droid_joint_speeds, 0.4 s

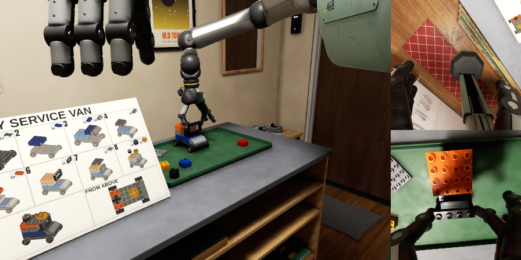R joints 78 75 -94 90 -76 -5 -120, 459 -538 110, -3 -3 -100, -70 -71 4, 57, tips 0 -40 145, 23 81 144, 0 34 146, -23 84 143. L joints 142 45 -122 126 -75 32 -104, 437 206 395, 0 0 -100, 0 -100 0, 126, tips 0 76 145, 23 -74 147, 0 -74 147, -23 -74 147. Torso joints 881. Base. Camera 339 475 397, 11 -95 -29, -99 -10 -4

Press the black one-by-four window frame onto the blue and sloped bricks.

[-0.03, 0.02, 0.00, 0.00, 0.08, 0.01, -0.03, 0.66, 0.000, 0.000, 0.000, 0.000, -0.004, 0.002, 0.000, 0.000, 0.000, 0.000, 0.000, 0.000, 0.00, -0.01, 0.00, 0.00, 0.00, 0.00, 0.00, 0.00, 0.000, 0.000, 0.000, 0.000, 0.000, 0.000, 0.000, 0.000, 0.000, 0.000, 0.000, 0.000, 0.000, 0.000, 0.000, 0.000]
